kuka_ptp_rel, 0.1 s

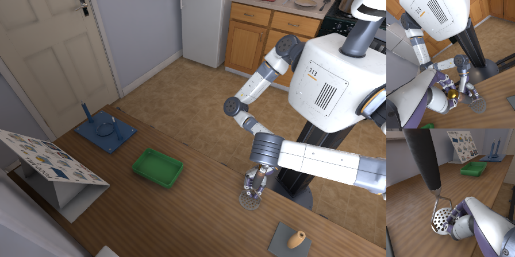R joints 37 9 -93 105 -17 -93 145, 421 112 14, 42 54 -73, 79 -61 0, 0, tips 20 36 123, 17 54 122, 6 44 72, -10 41 64, -22 39 58. L joints 111 37 -114 96 144 -80 -95, 442 120 255, 0 1 -100, 79 61 1, 18, tips 15 -30 124, 24 -62 125, 5 -62 125, -9 -40 58, -21 -41 52. Torso joints 672. Base. Camera 829 372 854, -31 -61 -73, -89 45 0

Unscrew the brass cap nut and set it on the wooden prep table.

R: GRIP(9.2)
L: PTP_REL {A1 1.66, A2 3.48, A3 -1.29, A4 4.30, A5 -2.05, A6 7.79, A7 10.82}
L: GRIP(2.9)
L: SET_ring({ring_x -1.0, ring_y -0.3, ring_z -0.5})
